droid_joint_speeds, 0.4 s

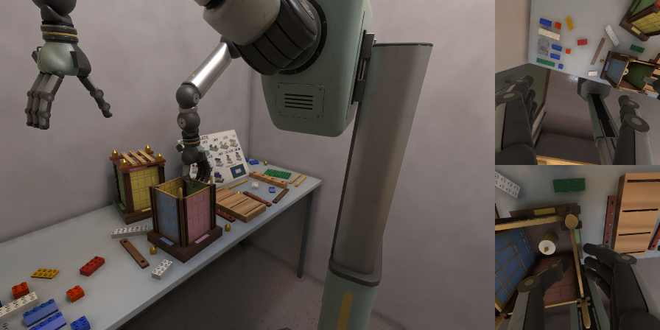R joints 98 4 -130 97 -56 6 -80, 459 -51 210, -4 -10 -99, -17 -98 10, 21, tips 0 -21 145, 23 18 146, 0 18 146, -23 18 146. L joints 140 46 -136 109 -73 29 -126, 503 313 497, 1 0 -100, 0 -100 0, 126, tips 0 76 145, 23 -74 147, 0 -74 147, -23 -74 147. Torso joints 913. Base. Camera -96 644 604, 42 -84 -34, -89 -46 4

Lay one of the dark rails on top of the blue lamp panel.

[0.06, 0.02, 0.03, 0.05, -0.03, 0.03, 0.01, 0.81, 0.000, 0.000, 0.000, 0.000, 0.000, 0.000, 0.000, 0.000, 0.000, 0.000, 0.000, 0.000, 0.00, 0.00, 0.00, 0.00, 0.00, 0.00, 0.00, 0.00, 0.000, 0.000, 0.000, 0.000, 0.000, 0.000, 0.000, 0.000, 0.000, 0.000, 0.000, 0.000, 0.000, 0.000, 0.000, 0.000]
